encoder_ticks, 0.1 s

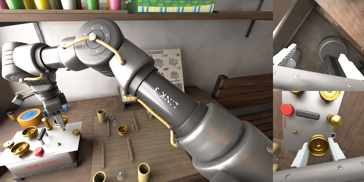R joints 119 -12 -128 58 -67 47 -113, 607 -5 169, 0 0 -100, 100 6 0, 48. L joints -9 135 30 126 -72 44 155, 361 397 281, 0 0 -100, 10 -99 0, 110. Torso joints 603. Base. Head -34 32. Camera 124 -49 542, 70 -48 -52, -56 -83 0
3405,1911,595,2710,1287,2579,758,48,1946,3579,2389,3479,1232,2545,3811,110,603,0,0,2048,1657,2408

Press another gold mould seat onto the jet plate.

3394,1907,597,2708,1293,2567,766,38,1946,3578,2389,3480,1232,2545,3810,110,604,0,0,2048,1657,2408
